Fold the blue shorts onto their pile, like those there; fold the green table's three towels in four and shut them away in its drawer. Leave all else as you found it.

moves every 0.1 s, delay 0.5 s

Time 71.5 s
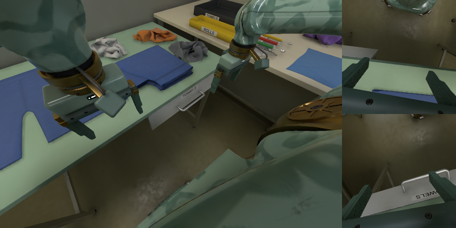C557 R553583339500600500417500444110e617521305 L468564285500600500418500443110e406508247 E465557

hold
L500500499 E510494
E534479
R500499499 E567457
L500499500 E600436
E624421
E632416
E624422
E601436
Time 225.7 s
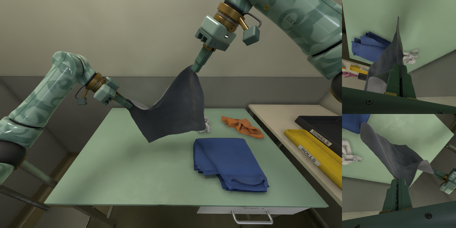C539 R521532347457589516430479432001e589521298 L458569352560579515476499597002e394566290 E500538

R498519494506485502500 L483489491499504511500
R498520494506485502500 L483490491498504510500
R498520494506485502500 L484490491498504510500
R498522493506484502500 L485491491498504510500
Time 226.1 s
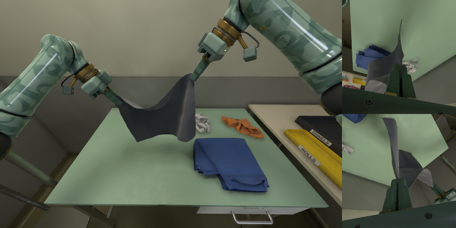C539 R520540346451586514450485415001e592532299 L449564349547588509482499598002e392554291 E500538

R498522493506484502500e501527499 L486491491498504510500
R498521494506486502500e500526499 L487492491498504510500
R498513496504491501500 L492495494e497485496
hold
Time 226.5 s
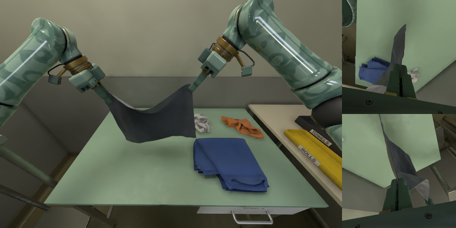C539 R519548344447584511468492406001e594539299 L443560346535593505487499599002e390547291 E500538

R500499499
hold
L500499500
hold
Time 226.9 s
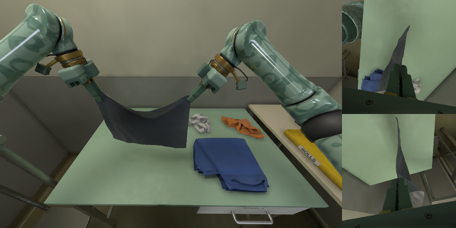C539 R518557341443582506488500401001e595550298 L437557343522598501493500600002e389539290 E500538

hold
hold
hold
hold
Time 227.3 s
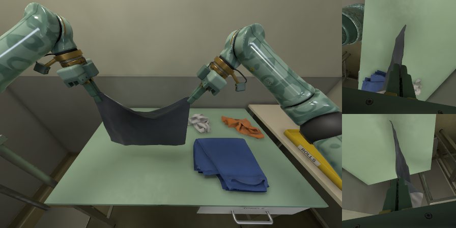C539 R518557341443582506490500401001e595552298 L437557343522598501493500600002e389538289 E500538

hold
hold
hold
hold
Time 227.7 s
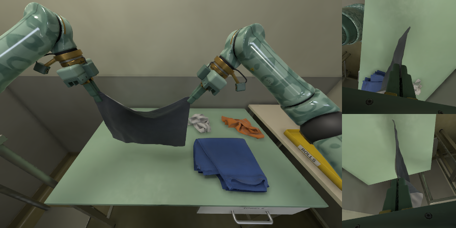C539 R518557341443582506490500401001e595552298 L437557343522598501493500600002e389537289 E500538

hold
hold
hold
hold
